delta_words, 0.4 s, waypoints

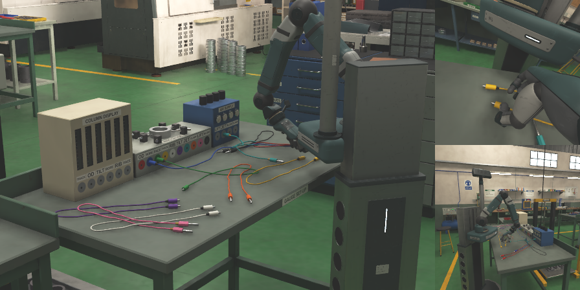R 307 733 2400, 35 92 19, 48 0 -88, 14, tips 18 26 106, 17 68 108, 7 44 74. Base. Camera 767, 0 28 96, 100 0 0

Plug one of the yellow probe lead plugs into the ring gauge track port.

R right 1 down 41 away 1 tipleft 1 close 1t500501500m500500500 B500500500
